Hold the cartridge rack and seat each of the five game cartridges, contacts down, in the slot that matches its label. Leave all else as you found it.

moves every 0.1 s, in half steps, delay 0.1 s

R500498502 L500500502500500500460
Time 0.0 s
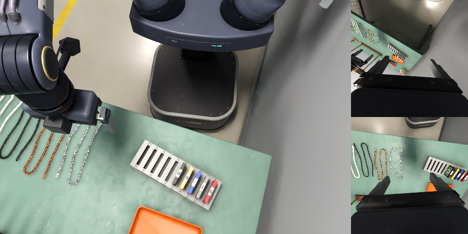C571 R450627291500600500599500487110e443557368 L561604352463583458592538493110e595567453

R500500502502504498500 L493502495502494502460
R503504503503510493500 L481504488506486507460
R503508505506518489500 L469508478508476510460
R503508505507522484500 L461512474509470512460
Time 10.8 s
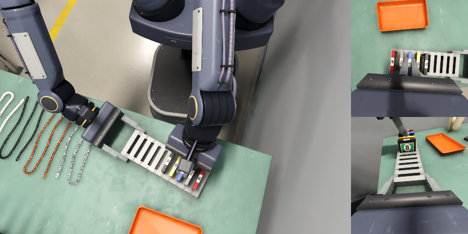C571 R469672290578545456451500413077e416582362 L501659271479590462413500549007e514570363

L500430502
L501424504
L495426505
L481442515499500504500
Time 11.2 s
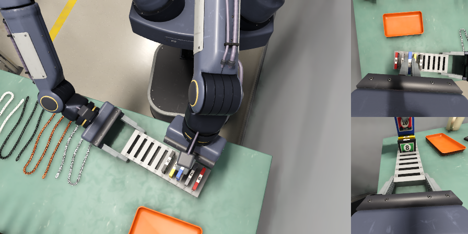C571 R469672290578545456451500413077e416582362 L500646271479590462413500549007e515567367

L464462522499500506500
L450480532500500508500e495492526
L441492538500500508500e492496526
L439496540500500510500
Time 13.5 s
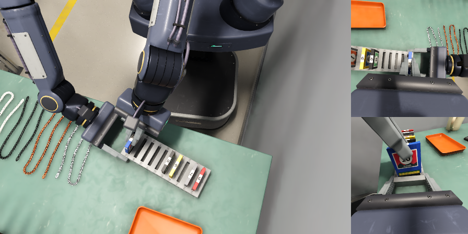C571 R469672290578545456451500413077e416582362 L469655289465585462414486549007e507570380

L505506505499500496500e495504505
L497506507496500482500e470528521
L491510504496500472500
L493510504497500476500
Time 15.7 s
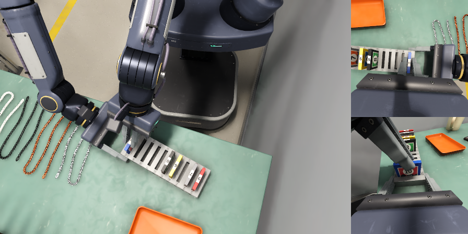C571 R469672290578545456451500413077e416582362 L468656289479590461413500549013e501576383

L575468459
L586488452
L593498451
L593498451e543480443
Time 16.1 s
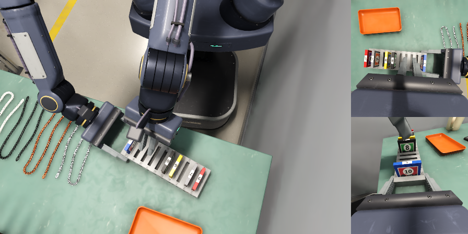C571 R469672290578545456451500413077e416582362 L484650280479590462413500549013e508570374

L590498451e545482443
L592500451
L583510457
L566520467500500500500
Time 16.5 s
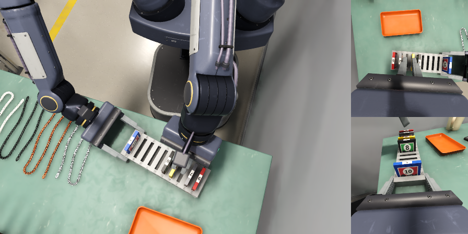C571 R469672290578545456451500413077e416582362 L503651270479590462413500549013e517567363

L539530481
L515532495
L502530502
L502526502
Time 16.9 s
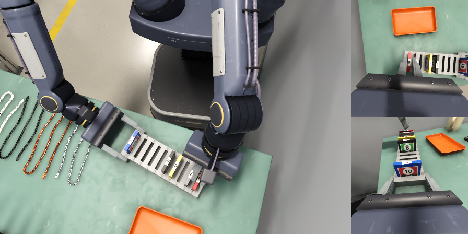C571 R469672290578545456451500413077e416582362 L510656266479590462413500549013e519569359

L502524502500500500500
L502522502
L500512502
L502504502
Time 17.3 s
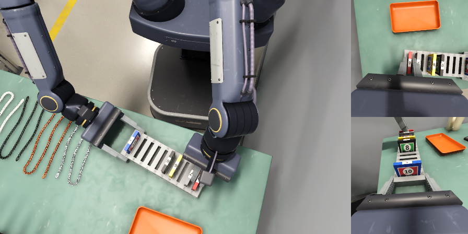C571 R469672290578545456451500413077e416582362 L510662266479590462413500549013e519571357

hold
L502498502500500500487
hold
hold
hold
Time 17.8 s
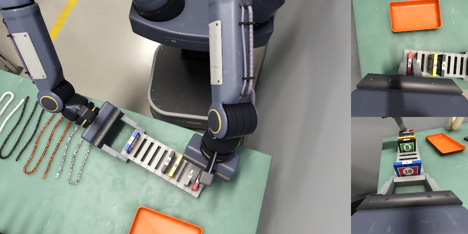C571 R469672290578545456451500413077e416582362 L510662266479590462413500549013e519571357

hold
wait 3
L502484502
L502466502
L500444502
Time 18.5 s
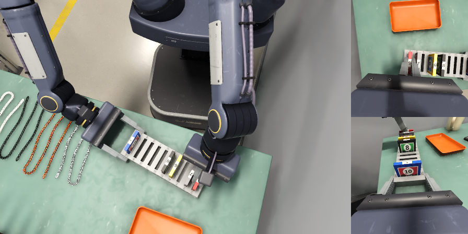C571 R469672290578545456451500413077e416582362 L510661266479590462413500549007e519570358

L500432502
L498422502e511478520
L495428505500500502500
L481442515
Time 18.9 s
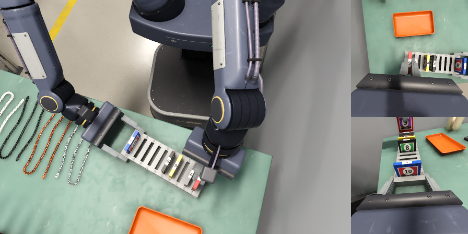C571 R469672290578545456451500413077e416582362 L510648266479590462413500549007e520567362

L462462525499500504500
L442480535500500508500
L430492544500500510500
L423498548500500510500
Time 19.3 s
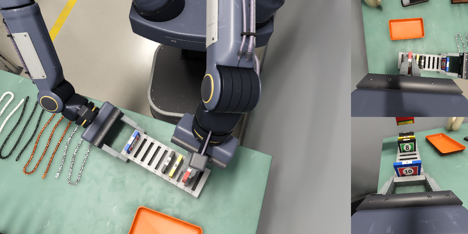C571 R469672290578545456451500413077e416582362 L500639272475589462413496549007e517564370

L425498548500500510500
L425496548501500512500e485500534
L426500547500500510500e487500534
L435510541500500508500
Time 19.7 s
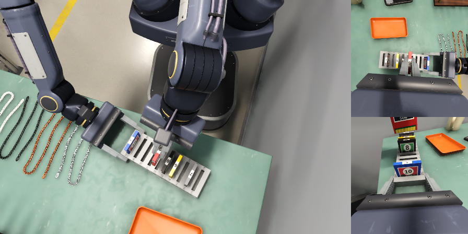C571 R469672290578545456451500413077e416582362 L485639280470587462413491548007e514564376

L452526531499500506500
L471548519
L490560508501500504500
L499554504
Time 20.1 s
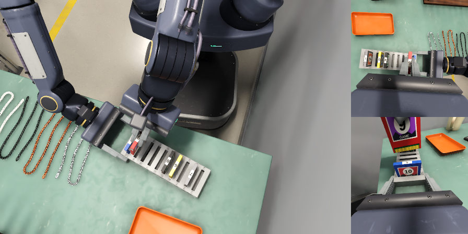C571 R469672290578545456451500413077e416582362 L474647286466586462413487548007e510567379

L503536503
L503518503
hold
hold
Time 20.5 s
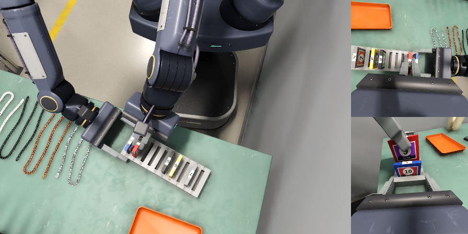C571 R469672290578545456451500413077e416582362 L474654287465586462414486548007e510568378

hold
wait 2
L502506500
L502514500
L505512503498500498500
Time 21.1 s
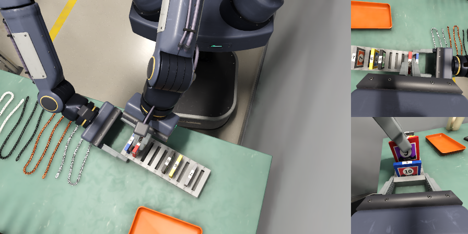C571 R469672290578545456451500413077e416582362 L474655286465586462414486548007e509568377

L506506507497500497500
L499506506497500484500
L493512504496500472500
L492510502497500476500
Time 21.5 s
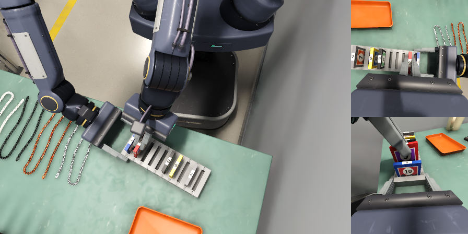C571 R469672290578545456451500413077e416582362 L473657287474588460413496549007e504574381

hold
hold
hold
L500510500502500500500
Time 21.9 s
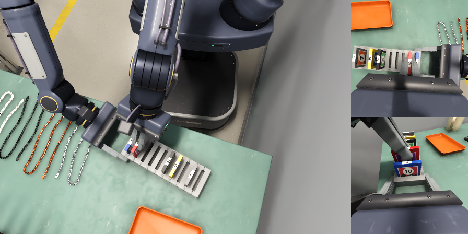C571 R469672290578545456451500413077e416582362 L473658287478589460413500549007e502576382

L498522498505500497500
L500524498
L500518500502500500510
L502508502500500500506
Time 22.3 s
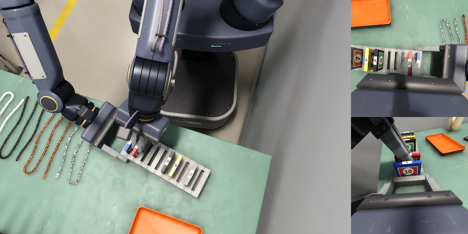C571 R469672290578545456451500413077e416582362 L472662287479590462413500549007e500579379

L502502502498500500500
hold
hold
hold
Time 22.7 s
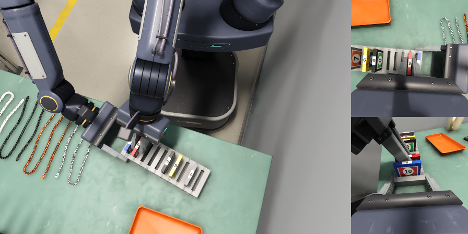C571 R469672290578545456451500413077e416582362 L472663287479590462413500549013e500579379

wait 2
L502472502
L506448501
L523438491e522470497
L542446478
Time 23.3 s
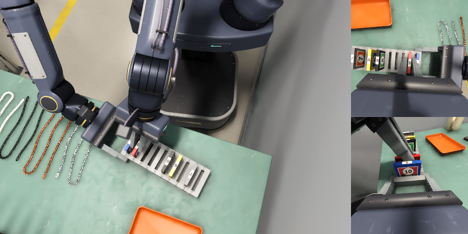C571 R469672290578545456451500413077e416582362 L473658287479590462413500549013e501577381

L566462465
L577488460
L568514464
L552528474
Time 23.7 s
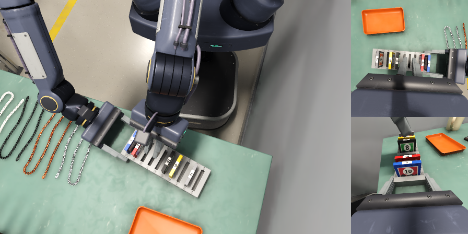C571 R469672290578545456451500413077e416582362 L486651279479590462413500548013e509570373

L526532488
L512530497500500500500
L502526502
L502524502
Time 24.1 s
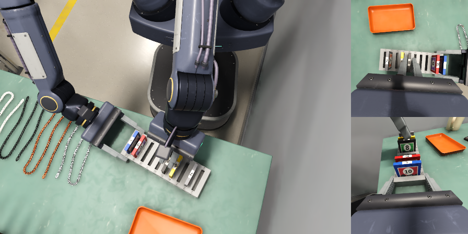C571 R469672290578545456451500413077e416582362 L491658276479590462413500549013e509572370

L502522502
L502520502
L502512502
hold
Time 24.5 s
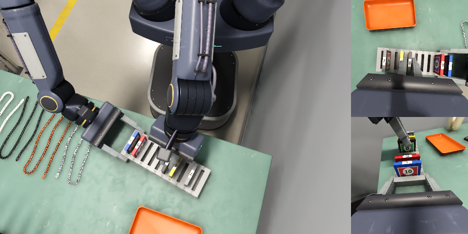C571 R469672290578545456451500413077e416582362 L491662276479590462413500549013e509573368

hold
L500498502500500500487
hold
hold
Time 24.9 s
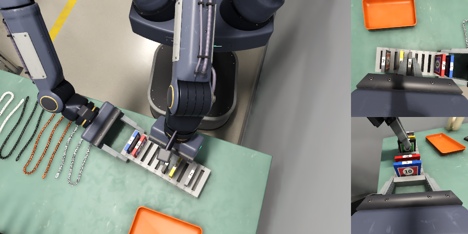C571 R469672290578545456451500413077e416582362 L491663276479590462413500549013e508574368

hold
L502498502
hold
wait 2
L502482502
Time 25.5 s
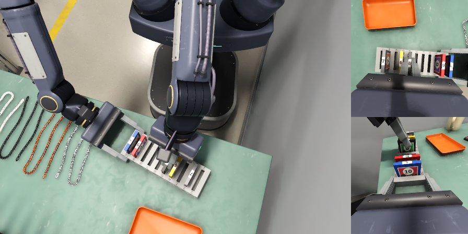C571 R469672290578545456451500413077e416582362 L491663276479590462413500549007e508574368

L502464502
L500448502e513482511
L498444502500500502500
L486452511499500506500
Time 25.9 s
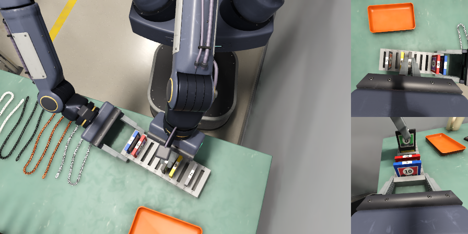C571 R469672290578545456451500413077e416582362 L491655276479590462413500549007e510571370

L470464521501500512500
L463482527501500514500
L462492525499500515500
L466506524499498515500
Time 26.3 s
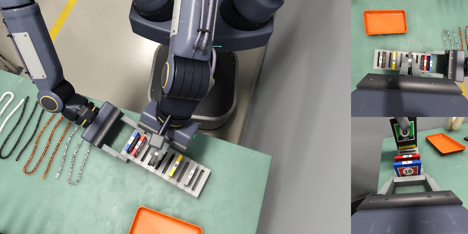C571 R469672290578545456451500413077e416582362 L483649281471588462413492549007e512567375

L468516523501498512500
L479522517500500508500
L492520508
L500512502
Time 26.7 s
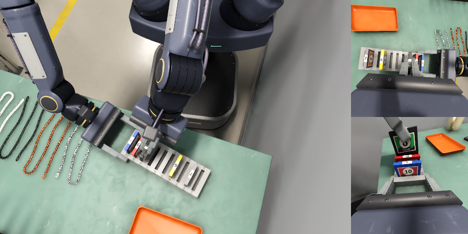C571 R469672290578545456451500413077e416582362 L479653284466586462413487548007e512567375

hold
hold
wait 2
L502508502
L502516502
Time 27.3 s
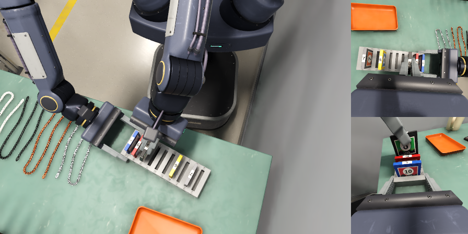C571 R469672290578545456451500413077e416582362 L478654284466586462413487548007e511567375

L505514503
L507506505500500498500
L499506506497500484500
L493510506496500472500
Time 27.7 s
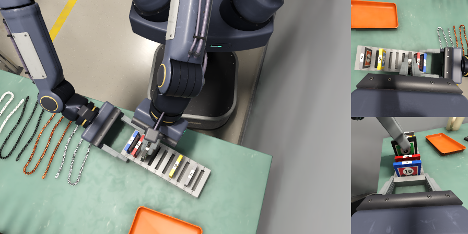C571 R469672290578545456451500413077e416582362 L479656284467586461413488548007e511568374

L493510504497500476500
hold
hold
hold
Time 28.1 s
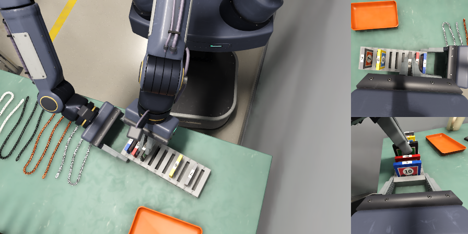C571 R469672290578545457451500413077e416582362 L478658284478589460412500548007e504574379

L500512500502500500500
L498524498505500497500
L500524498
L502516500500500500510
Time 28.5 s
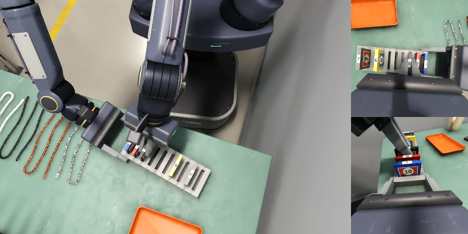C571 R469672290578545456451500413077e416582362 L477661284479590462412500548007e503576377

L502506502500500502505
L502502502500500500500
hold
hold
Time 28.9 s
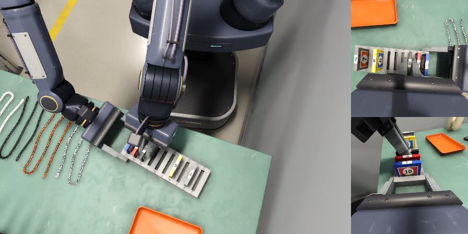C571 R469672290578545456451500413077e416582362 L477663284479590462412500548012e502577376

hold
hold
hold
L500468502
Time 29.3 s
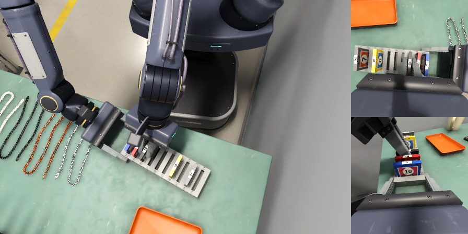C571 R469672290578545456451500413077e416582362 L477663284479590462412500548012e502577377

L506438499e516476507
L533434484
L564452467
L588472454
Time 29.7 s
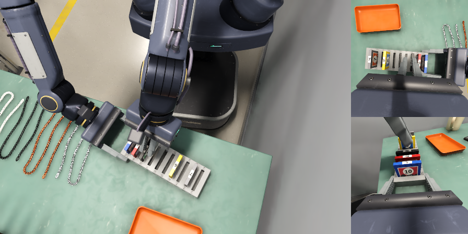C571 R469672290578545456451500413077e416582362 L483652280479590462412500548012e507572376

L593490451
L595502450
L590510453
L557526471
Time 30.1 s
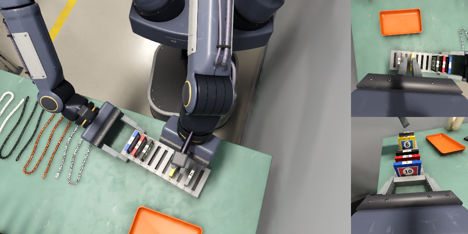C571 R469672290578545456451500413077e416582362 L502652270479590462413500548012e515569365

L522538489
L504536501e502510481
L502530502
L502526502
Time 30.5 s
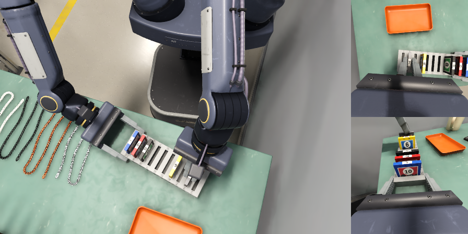C571 R469672290578545456451500413077e416582362 L505659268479590462413500548012e517570361

L500524502
L502514502
hold
hold
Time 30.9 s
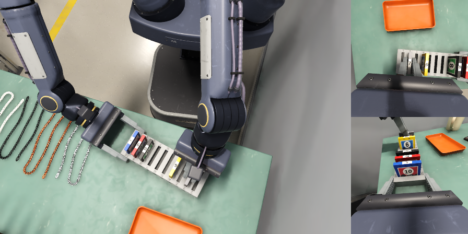C571 R469672290578545456451500413077e416582362 L505663268479590462412500548012e516571359

L501496504500500500488
hold
hold
hold
hold
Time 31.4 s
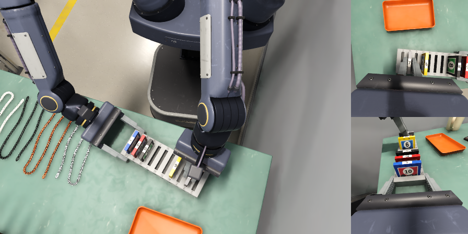C571 R469672290578545456451500413077e416582362 L505662269479590462412500548008e516571360

hold
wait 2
L502484502
L502466502
L502444502
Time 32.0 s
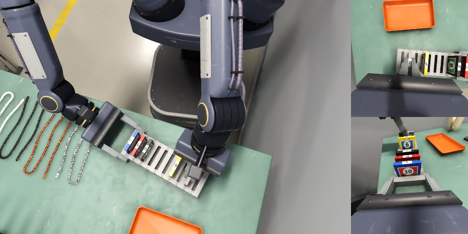C571 R469672290578545456451500413077e416582362 L505660269479590462412500548007e516570361

L500432502
L498426502
L495426505500500502500
L481442515501500506500
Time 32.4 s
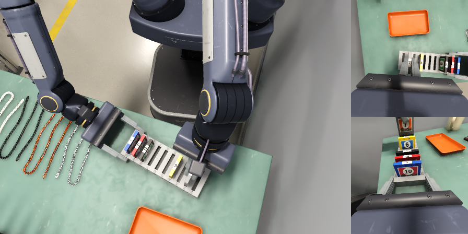C571 R469672290578545456451500413077e416582362 L505646269479590462412500548007e517566366

L466460524500500508500
L456480530500500510500e499486525
L452492531500500510500e499490523
L448496532501500512500
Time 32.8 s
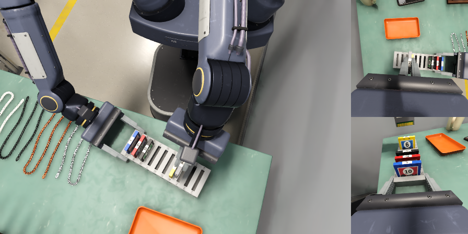C571 R469672290578545456451500413077e416582362 L497639274474589462413495548007e517563371

L448500534499500513500
L452510531498500511500
L459526528500500508500
L473546518501500506500
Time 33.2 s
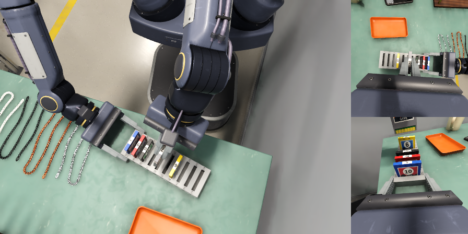C571 R469672290578545456451500413077e416582362 L487640279468587462413489548007e516563375

L488560511
L499554504
L503536503
L502518502
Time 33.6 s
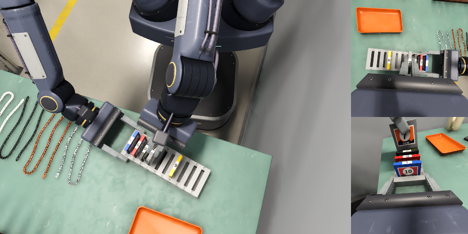C571 R469672290578545456451500413077e416582362 L483651282465586462413486548007e514566373

hold
L502498502
hold
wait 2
L502506502
